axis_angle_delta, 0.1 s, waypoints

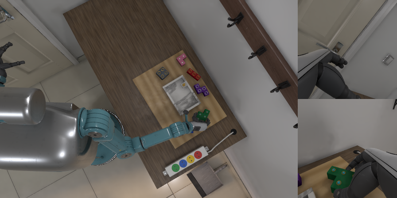R 129 -740 59, 59 -28 -76, -42 -91 1, 34, tips 15 13 124, 15 79 125, 6 44 68. L 401 237 255, 64 -76 -13, -77 -63 -7, 96, tips 15 12 123, 21 -106 124, 4 -106 125. Camera 4 -452 1371, 16 1 -99, 3 -100 -1

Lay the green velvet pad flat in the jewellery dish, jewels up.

right position: 4.2 2.6 2.4; rotation: 0.00 -0.01 1.00 24.2; gripper: 1.9; thumb: 0.1 1.4 -0.2; index: 0.1 -1.4 -0.2; middle: 0.0 0.0 -0.4
left position: 0.0 0.0 0.0
